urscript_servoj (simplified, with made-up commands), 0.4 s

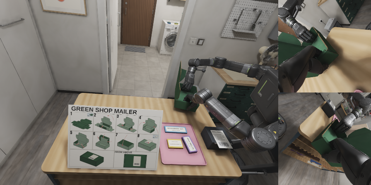R joints 83 37 -76 78 107 -67 -68, 557 -118 924, 22 3 -97, -16 99 0, 3, tips 15 49 124, 21 68 124, 4 66 125, -12 64 120, -27 66 109. L joints 76 37 -66 83 99 -70 -61, 545 120 924, 22 -3 -97, 11 99 0, 3, tips 15 -39 123, 21 -59 124, 3 -57 122, -13 -56 121, -27 -59 109. Torso joints 263. Base. Camera 778 906 1564, 13 -78 -61, -97 -24 10
right: servoj([1.4444, 0.6457, -1.3266, 1.3660, 1.8755, -1.1721, -1.1889])
right: rq_move(246)
right: set_thumb([0.015, 0.049, 0.124])
right: set_index([0.021, 0.068, 0.124])
right: set_middle([0.004, 0.066, 0.125])
right: set_ring([-0.012, 0.064, 0.120])
right: set_little([-0.027, 0.066, 0.109])
left: servoj([1.3256, 0.6536, -1.1488, 1.4555, 1.7207, -1.2298, -1.0707])
left: rq_move(246)
left: set_thumb([0.015, -0.039, 0.123])
left: set_index([0.021, -0.059, 0.124])
left: set_middle([0.003, -0.057, 0.122])
left: set_ring([-0.013, -0.056, 0.121])
left: set_little([-0.027, -0.059, 0.109])
set_torso([0.263])
set_base([0.000, 0.000, 0.0000])

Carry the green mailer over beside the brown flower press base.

right: servoj([1.4419, 0.6466, -1.3247, 1.3645, 1.8792, -1.1708, -1.1936])
right: rq_move(255)
right: set_thumb([0.016, 0.073, 0.111])
right: set_index([0.020, 0.053, 0.119])
right: set_middle([0.004, 0.060, 0.123])
right: set_ring([-0.012, 0.058, 0.119])
left: servoj([1.3265, 0.6497, -1.1495, 1.4538, 1.7196, -1.2276, -1.0679])
left: rq_move(254)
left: set_thumb([0.018, -0.063, 0.113])
left: set_index([0.020, -0.045, 0.118])
left: set_middle([0.004, -0.045, 0.116])
left: set_ring([-0.012, -0.054, 0.121])
left: set_little([-0.027, -0.060, 0.109])
set_base([-0.039, 0.070, -0.0243])
